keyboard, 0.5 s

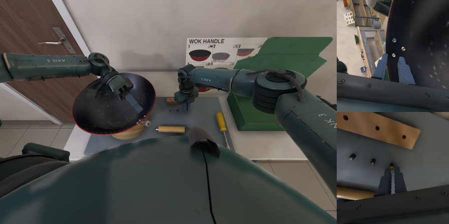R 95 527 386, 8 98 -16, 87 1 50, 8. L -110 366 267, 65 53 -55, -29 84 47, 24. Base. Head 12 55. Camera 1363, 0 82 57, 100 0 0

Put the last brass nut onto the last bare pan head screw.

R> r1 z6
